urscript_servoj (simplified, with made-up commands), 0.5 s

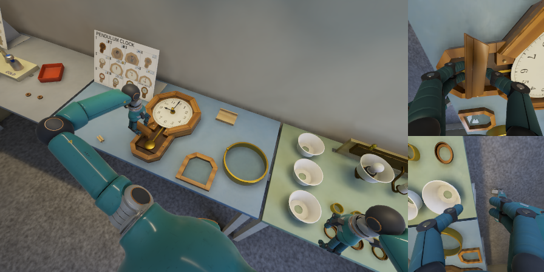R joints 87 111 -45 128 115 -93 -137, 353 -349 202, 0 0 -100, -100 -4 0, 47, tips 0 -33 145, 12 32 146, -12 32 146. L joints 68 113 -56 99 -72 77 2, 408 533 108, 0 0 -100, 99 -10 0, 31, tips 0 24 145, 12 -25 147, -12 -25 146. Torso joints 407. Base. Camera 31 13 907, 52 23 -82, 50 -86 7
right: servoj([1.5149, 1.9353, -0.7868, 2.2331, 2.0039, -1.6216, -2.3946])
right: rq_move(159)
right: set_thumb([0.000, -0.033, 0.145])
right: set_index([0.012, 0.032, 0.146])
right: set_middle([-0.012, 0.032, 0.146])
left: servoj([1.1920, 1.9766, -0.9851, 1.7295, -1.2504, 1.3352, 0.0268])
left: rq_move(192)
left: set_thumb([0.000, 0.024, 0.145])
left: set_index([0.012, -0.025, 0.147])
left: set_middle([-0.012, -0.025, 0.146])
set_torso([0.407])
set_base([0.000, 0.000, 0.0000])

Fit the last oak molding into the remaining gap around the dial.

right: servoj([1.5149, 1.9369, -0.7870, 2.2340, 2.0047, -1.6206, -2.3951])
right: set_thumb([0.000, -0.032, 0.145])
right: set_index([0.012, 0.031, 0.146])
left: servoj([1.2595, 1.7180, -0.9144, 1.6269, -1.4128, 1.4488, 0.3503])
left: rq_move(222)
left: set_thumb([0.000, -0.002, 0.134])
left: set_index([0.012, -0.002, 0.139])
left: set_middle([-0.012, -0.003, 0.139])
